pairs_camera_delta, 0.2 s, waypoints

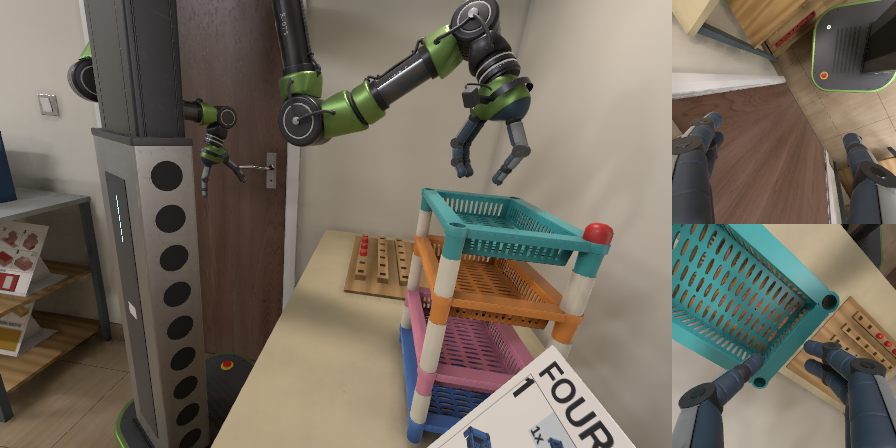R 254 -91 541, -10 94 34, -58 -33 75, 43, tips 0 -31 145, 12 30 146, -12 30 146. L -402 -137 1116, 13 86 49, -70 43 -56, 126, tips 0 75 145, 12 -74 147, -12 -74 147. Base. Camera 437, 8 -95 -31

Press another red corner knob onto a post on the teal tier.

R: position x=-17 y=-2 z=+68 rotation rx=+0.5 ry=-3.9 rz=-1.0 grip=+1 thumb thumb_x=+0 thumb_y=+0 thumb_z=+0 index index_x=+0 index_y=+0 index_z=+0 middle middle_x=+0 middle_y=+0 middle_z=+0 | L: position x=+0 y=+0 z=+0 rotation rx=-0.1 ry=+0.0 rz=-0.1 | base forward=+0 left=+0 turn_left=+0.0
